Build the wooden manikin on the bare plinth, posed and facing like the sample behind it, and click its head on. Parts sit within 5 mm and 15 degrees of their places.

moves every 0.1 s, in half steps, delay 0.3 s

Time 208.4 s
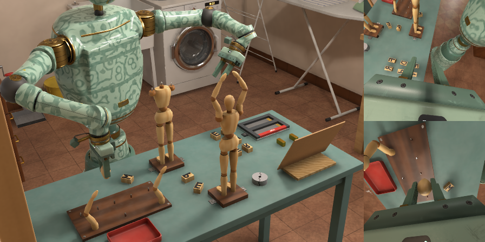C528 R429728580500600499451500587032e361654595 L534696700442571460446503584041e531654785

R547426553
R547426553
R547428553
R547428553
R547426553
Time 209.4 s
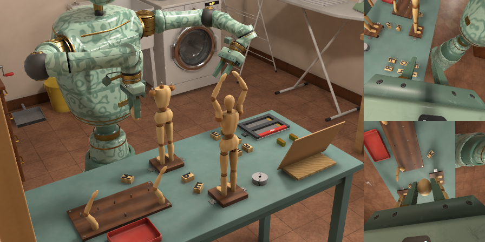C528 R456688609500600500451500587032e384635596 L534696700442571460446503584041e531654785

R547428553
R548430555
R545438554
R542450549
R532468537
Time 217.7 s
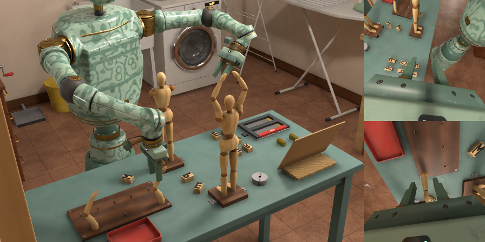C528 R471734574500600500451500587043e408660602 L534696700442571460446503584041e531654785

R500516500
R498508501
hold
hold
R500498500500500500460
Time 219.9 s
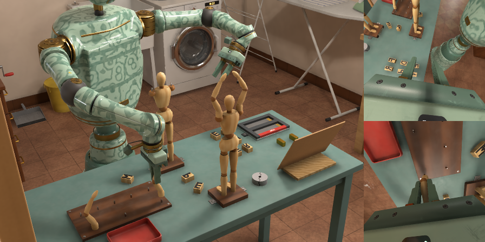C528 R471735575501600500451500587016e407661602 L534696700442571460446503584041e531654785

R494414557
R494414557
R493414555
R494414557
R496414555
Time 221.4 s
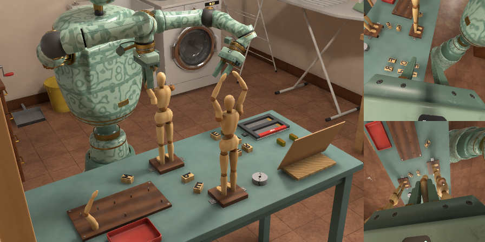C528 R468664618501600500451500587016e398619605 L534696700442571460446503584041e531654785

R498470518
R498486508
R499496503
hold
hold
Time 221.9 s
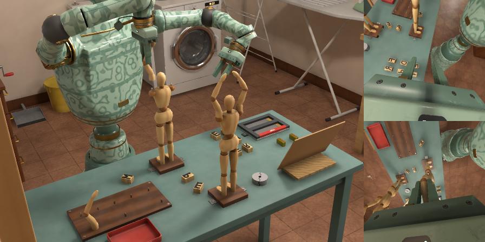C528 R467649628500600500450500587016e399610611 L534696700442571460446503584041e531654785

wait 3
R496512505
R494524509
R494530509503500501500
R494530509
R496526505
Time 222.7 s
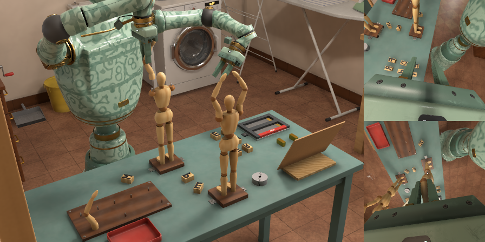C528 R467649629500600500450500587016e399610611 L534696700442571460446503584041e531654785

R497520502
R498520501
R500520500
R500518500
R498516501
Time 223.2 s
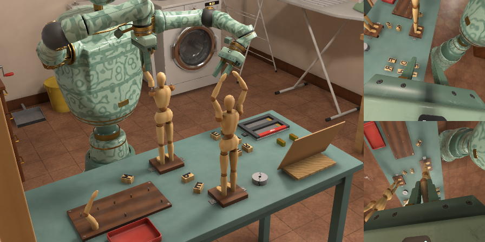C528 R466657630500600501450499587016e399615608 L534696700442571460446503584041e531654785

R498510501
hold
hold
R498498501500500500520
hold
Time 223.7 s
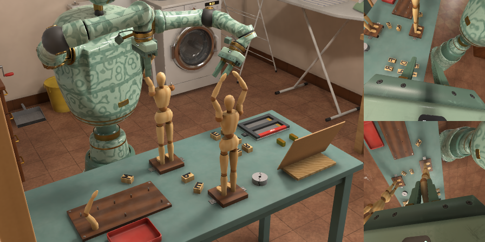C528 R466661630500600501450499587016e399618606 L534696700442571460446503584041e531654785

hold
R500500500
R499498498
R489494495e491506494
R474490486
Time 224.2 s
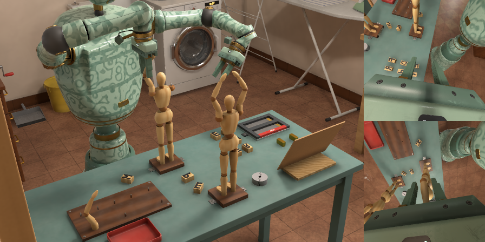C528 R466661630500600501451499587036e399618606 L534696700442571460446503584041e531654785

R455488468
R440490449
R440514434
R448538424
R457554421
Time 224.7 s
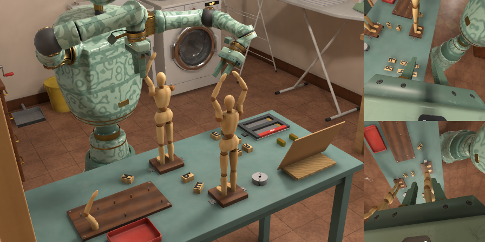C528 R459659625500600501451499587036e393618604 L534696700442571460446503584041e531655785

R463560422498500501503
R463560422
R463560422
R463562422
R463562422
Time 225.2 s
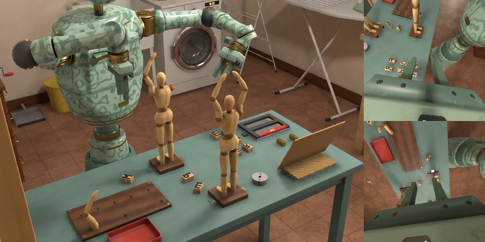C528 R446672604500600501450499587039e376626599 L534696700442571460446503584041e531655785

R464560423
R464560423
R463562422497502499500
R463562422
R465560422
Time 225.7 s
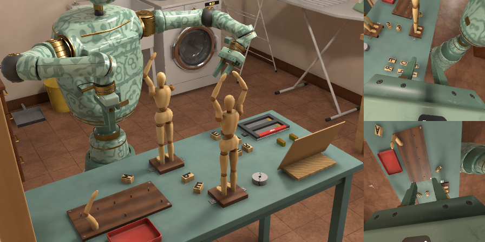C528 R436688585500600502450499587039e366636596 L534696700442571460446503584041e531655785

R465560422498500501503
R464562423
R464560423
R467556428
R471550435
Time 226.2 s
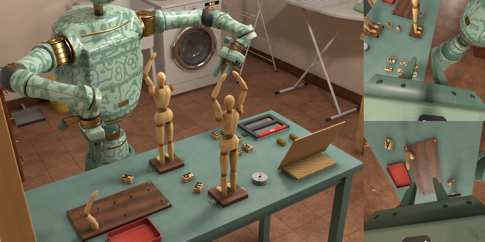C528 R426706563500600501451499587042e363644595 L534696700442571460446503584041e531655785

R481536453
R490522473
R497508488
hold
hold
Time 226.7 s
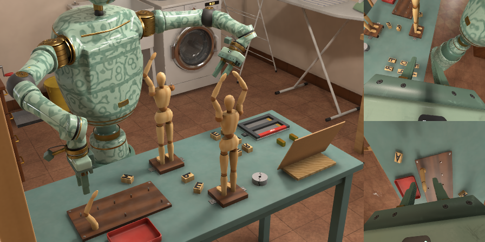C528 R417720545500600501451499587042e367651594 L534696700442571460446503584041e531655785

hold
hold
R501508502
R501522502
R501540502
R503556501
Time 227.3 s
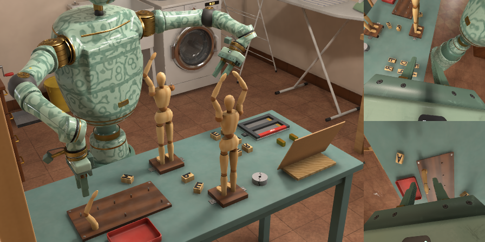C528 R417722543500600500451500587042e368652594 L534696700442571460446503584041e531655785

R503564501
R501562502499500498500
R498550501
R498534501
R500522500
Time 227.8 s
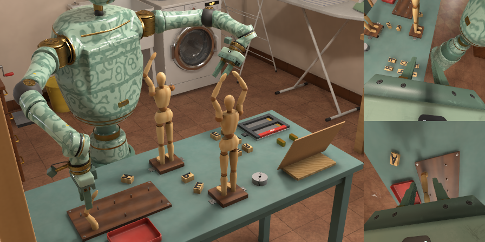C528 R417736543500600501451499587042e371658594 L534696700442571460446503584041e531655785

R500516500
R500508500
hold
hold
R498498501500500500460
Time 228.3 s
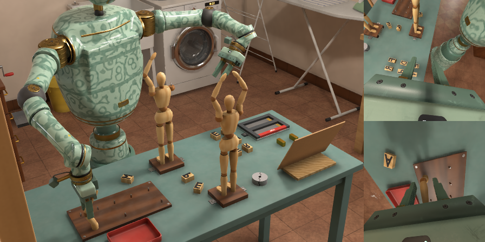C528 R417744543500600500451500587042e374663595 L534696700442571460446503584041e531655785

R498498501500500500460
R500500500500500500466
R500500500
hold
hold
R498486501
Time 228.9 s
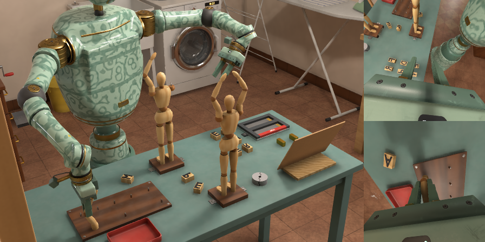C528 R417744543500600500451500587016e374663595 L534696700442571460446503584041e531655785

R499472503
R503452505
R507440507500502500500
R514442517500514500500
R522450526500530500500
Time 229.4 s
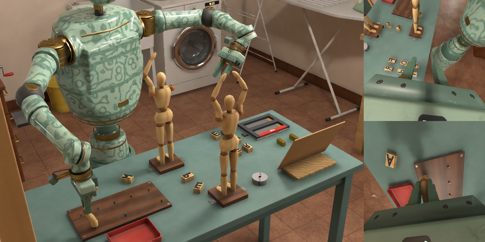C528 R417741543500600500451500587016e372661594 L534696700442571460446503584041e531655785

R528456532500536500500
R532458534502536499500
R533458536502536499500
R534458537502536499500e509474499
R534460537502536499500e512474499
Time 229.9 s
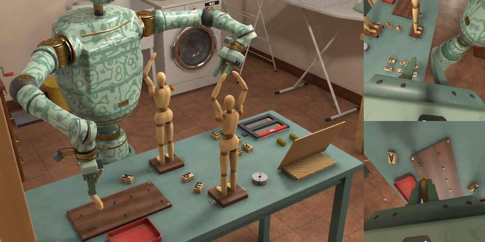C528 R423726550500600499471501596016e369654594 L534696700442571460446503584041e531655785

R534460537500536500500e512482499
R533458536500536500500
R533458536502536499500
R533458536502536499500
R534460537501536502500
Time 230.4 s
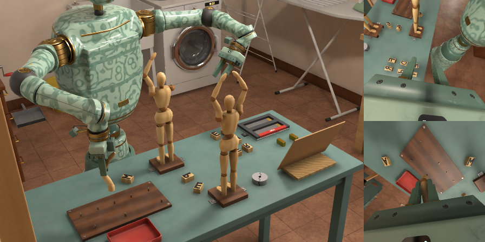C528 R433714559500600499506501600016e371648594 L534696700442571460446503584041e531654785

R534460537500538500500
R534460537500536500500
R533460536502536499500
R533458536502536499500
R534458537500536500500
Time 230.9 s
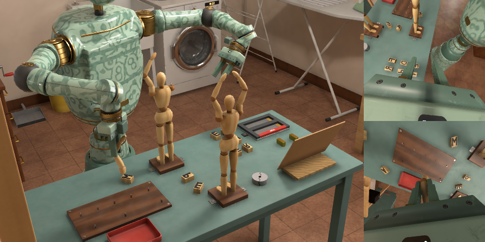C528 R442704568500600500538500593016e375643594 L534696700442571460446503584041e531654785

R534460537500536500500
R533460536502536499500
R532460537502536499500
R533458536500536500500
R533458536500536500500
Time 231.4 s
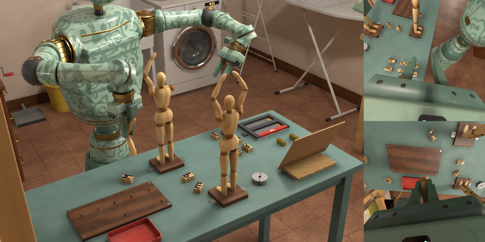C528 R453692579500600500570500572016e382639595 L534696700442571460446503584041e531654785

R534460537500536500500
R534460537500536500500
R533458536502536499500
R532458537502536499500
R532460537500536500500
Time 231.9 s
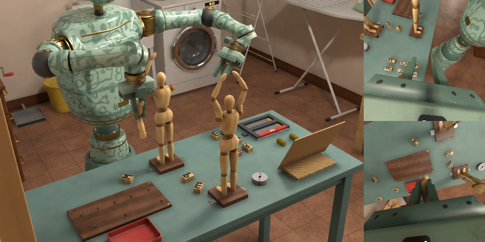C528 R462680589500600500590500543016e390634598 L534696700442571460446503584041e531654785

R533460536500536500500
R534460537500536500500
R533458538500536500500
R532458537500536500500
R533460536501536497500
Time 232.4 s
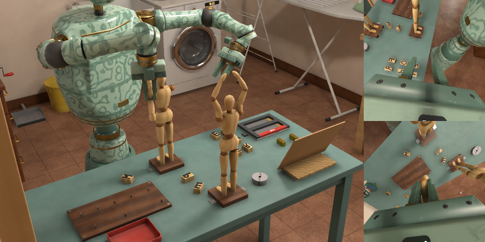C528 R471670598500600500599500512016e400628602 L534696700442571460446503584041e531654785

R532462537501536497500
R528464539500536500500
R526468543500536500500
R524470544500536500500
R521474546500534500500
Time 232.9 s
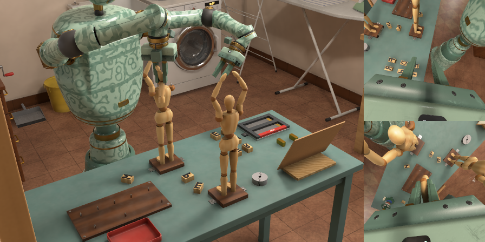C528 R480659608500600500597500477016e411622610 L534696700442571460446503584041e531654785

R518476548500534500500
R514478551502536499500
R513482552502536499500
R509488554500536500500
R509490557500536500500
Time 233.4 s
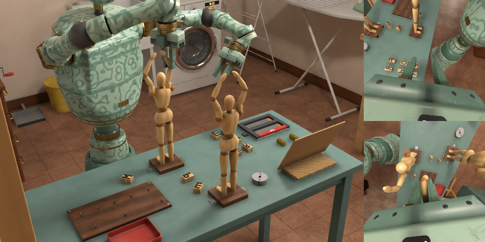C528 R488651621500600500582500442016e419618618 L534696700442571460446503584041e531654785

R505492554500534500500
R502496549502530499500
R500498536502522499500
R498498523500512500500
R498498511500506500500
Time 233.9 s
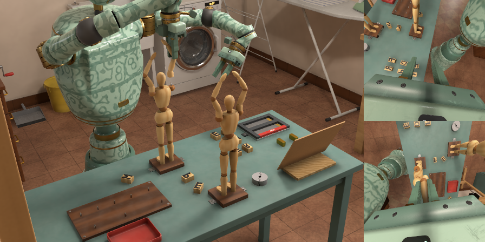C528 R490648635500600500560500420016e424617623 L534696700442571460446503584041e531654785

hold
hold
hold
hold
hold
hold
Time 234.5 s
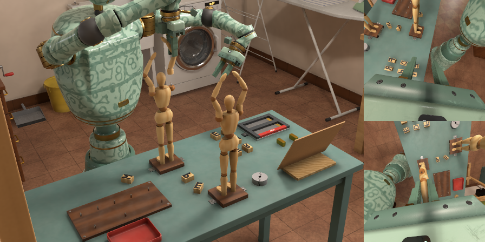C528 R490648640500600500550500413016e425617624 L534696700442571460446503584041e531654785

R499508506
R499518510
R500526514501500502500
R499532517
R499526513
R499520506
R498516501
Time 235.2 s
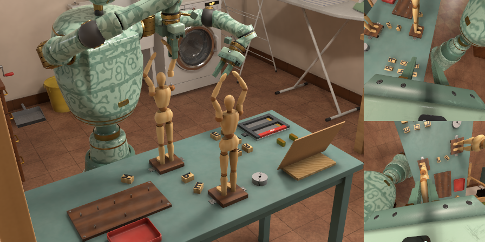C528 R490651642500600500550500413016e425619623 L534696700442571460446503584041e531654785

R498516501
R498516501
R498516501
R500516500
R500514500
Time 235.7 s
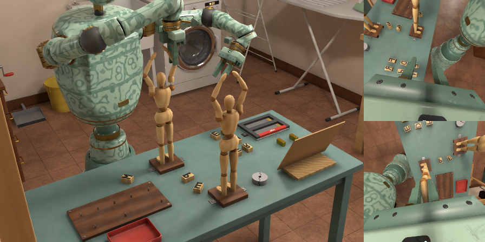C528 R490658644500600500550501413016e426624621 L534696700442571460446503584041e531654785

R498508501
hold
hold
hold
R499500498500500500520
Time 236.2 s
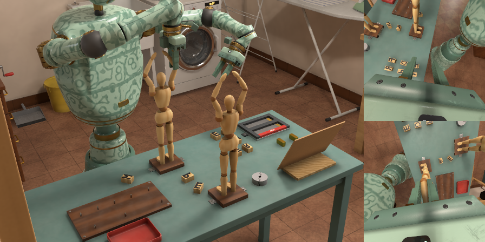C528 R490661644499600500550500413016e426626620 L534696700442571460446503584041e531654785

hold
hold
R498498501
R498496501
R498486501
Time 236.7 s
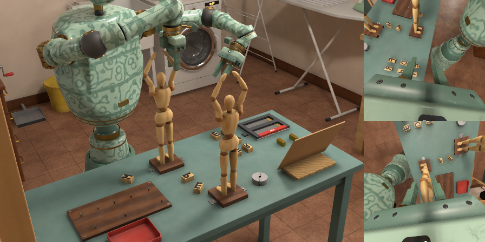C528 R490662644499600500550500413036e426627620 L534696700442571460446503584041e531654785

R498472501
R498448504
R493428507500500500509
R473424525e491456518
R452436544500500500516
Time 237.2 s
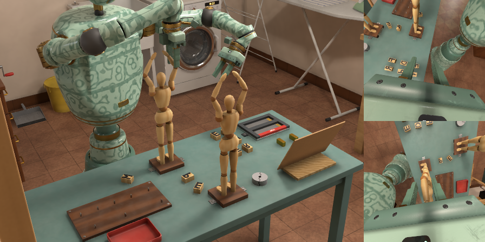C528 R490657644499600500550501413036e426624620 L534696700442571460446503584041e531654785

R438458558
R429478566501500502510
R430488565
R439490557501500502503
R457494543
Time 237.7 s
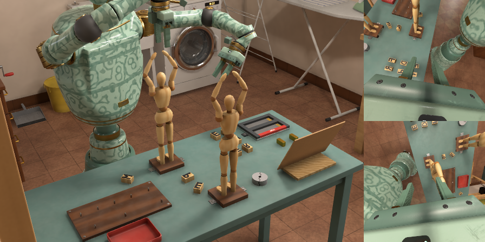C528 R479641655500600500550500413067e422614623 L534696700442571460446503584041e531654785

R472496526
R486498512
R495500503
hold
hold
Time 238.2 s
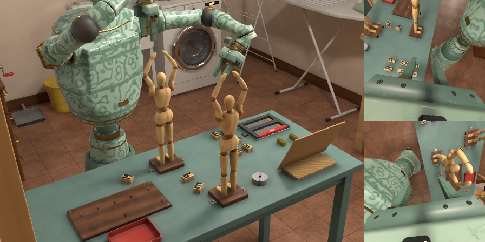C528 R467639666499600500550501413070e420614622 L534696700442571460446503584041e531654785

hold
hold
hold
hold
hold
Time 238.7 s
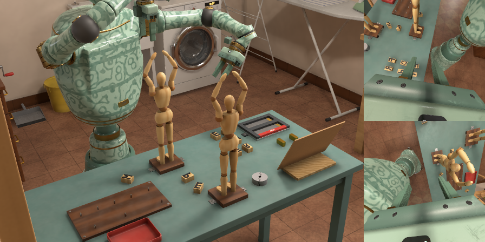C528 R467639666499600501550501413070e420614622 L534696700442571460446503584041e531654785

hold
hold
hold
hold
hold
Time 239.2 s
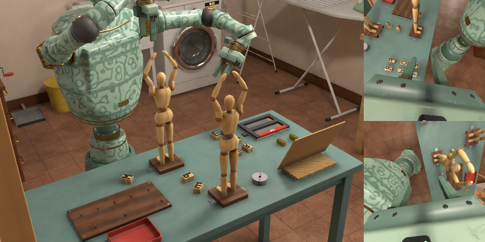C528 R467639666499600501550501413070e420614622 L534696700442571460446503584041e531654785

done
